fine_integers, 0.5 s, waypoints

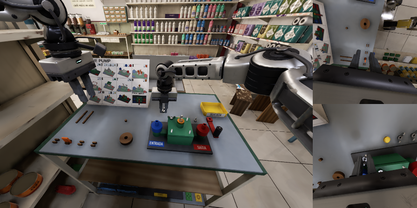R 526 -61 98, -1 0 -100, -9 -100 0, 13. L 421 205 267, 1 0 -100, -97 22 -1, 26. Base. Head -3 38. Camera 126 -4 453, 79 -4 -62, -5 -100 0
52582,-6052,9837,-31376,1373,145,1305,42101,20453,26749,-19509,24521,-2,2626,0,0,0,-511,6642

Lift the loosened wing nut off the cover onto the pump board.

54987,-5714,2462,-31328,2194,7,0,42092,20432,26758,-19512,24527,-3,2626,-19,0,-1,-526,6624
